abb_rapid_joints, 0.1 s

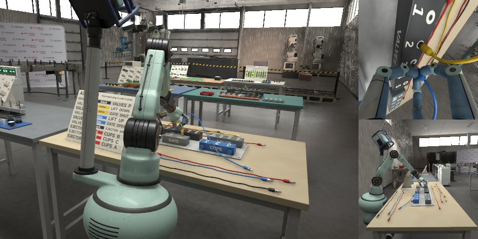R joints -19 21 110 -84 25 107, 569 100 84, 63 -19 -75, 73 -19 66, 9, tips 0 -9 130, 13 5 133, -14 5 133. Torso joints 218. Base. Camera -807 -483 510, 89 39 -25, 41 -91 3
MoveAbsJ [-18.9,20.7,110.4,-83.6,25.1,107.3], vmax, fine, tool0;
g_MoveTo 9.0;
Set_thumb [0.0,-9.4,129.9];
Set_index [12.7,5.1,133.1];
Set_middle [-13.6,4.8,133.4];
Set_torso [218.2];
Set_base [0.0,0.0,0.0];

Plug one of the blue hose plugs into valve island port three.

MoveAbsJ [-18.7,21.3,109.6,-83.3,25.0,106.8], vmax, fine, tool0;
g_MoveTo 0.0;
Set_thumb [0.0,-8.2,129.6];
Set_index [3.0,2.2,126.9];
Set_middle [-4.1,2.2,127.8];
Set_base [-0.1,0.1,0.0];
